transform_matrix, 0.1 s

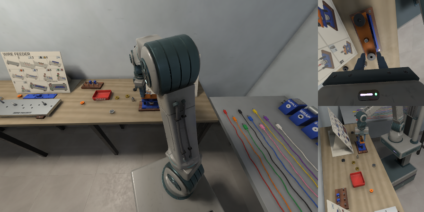R 516 44 120, 0 0 -100, -87 49 0, 34. Camera -1 123 556, 64 -23 -73, -33 -94 0
matrix: -0.492 -0.871 -0.004 0.516 -0.871 0.492 0.001 0.044 0.001 0.004 -1.000 0.120; gripper: 0.034

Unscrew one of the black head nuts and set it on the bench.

matrix: -0.848 -0.530 -0.003 0.516 -0.530 0.848 0.003 0.044 0.001 0.004 -1.000 0.120
